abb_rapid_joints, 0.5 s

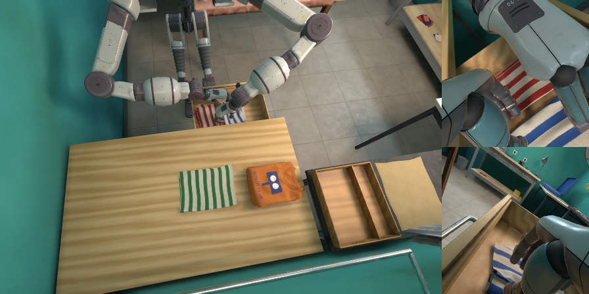R joints 90 33 -103 119 51 -28 5, 432 151 713, 0 24 -97, 0 97 24, 34, tips 21 31 153, 30 86 155, 6 85 155. L joints 108 53 -111 116 81 -46 -28, 543 155 714, 0 25 -97, 0 97 25, 35, tips 22 -30 153, 29 -85 154, 6 -85 154. Torso joints 416. Base. Camera 1107 -4 1814, -32 8 -94, 16 99 3
T_ROB_R: MoveAbsJ [90.2,33.1,-102.6,118.9,50.7,-28.0,4.8], vmax, fine, tool0;
T_ROB_R: g_MoveTo 34.0;
T_ROB_R: Set_thumb [21.1,31.1,153.2];
T_ROB_R: Set_index [30.0,85.5,154.8];
T_ROB_R: Set_middle [5.6,85.5,154.7];
T_ROB_L: MoveAbsJ [108.2,52.6,-111.5,115.6,81.1,-45.9,-27.9], vmax, fine, tool0;
T_ROB_L: g_MoveTo 34.7;
T_ROB_L: Set_thumb [21.5,-30.2,153.0];
T_ROB_L: Set_index [29.5,-85.2,154.5];
T_ROB_L: Set_middle [6.1,-85.5,154.5];
Set_torso [416.5];
Set_base [0.0,0.0,0.0];

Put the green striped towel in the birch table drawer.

T_ROB_R: MoveAbsJ [93.2,32.3,-102.6,121.0,51.5,-32.4,7.8], vmax, fine, tool0;
T_ROB_R: g_MoveTo 43.0;
T_ROB_R: Set_thumb [21.1,25.6,153.2];
T_ROB_R: Set_index [30.0,90.5,154.8];
T_ROB_R: Set_middle [5.6,90.5,154.7];
T_ROB_L: MoveAbsJ [108.9,54.6,-110.0,116.8,84.8,-45.4,-30.7], vmax, fine, tool0;
T_ROB_L: g_MoveTo 46.6;
T_ROB_L: Set_thumb [21.5,-23.2,153.0];
T_ROB_L: Set_index [29.5,-92.9,154.5];
T_ROB_L: Set_middle [6.0,-93.2,154.5];
Set_base [0.0,-0.1,0.0];
